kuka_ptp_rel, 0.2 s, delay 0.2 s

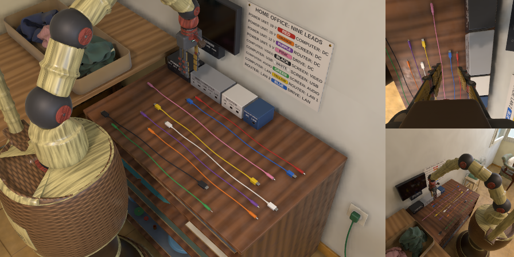R joints -12 38 22 77 -1 44 -74, 688 133 896, 0 -1 -100, 100 -8 0, 44. Torso joints 261. Base. Camera -301 -990 2063, 46 53 -71, 73 -68 -2

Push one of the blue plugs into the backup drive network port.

PTP_REL {A1 0.06, A2 -0.01, A3 0.09, A4 -0.01, A5 0.00, A6 -0.07, A7 -0.06}
SET_torso({t1 -14.5})
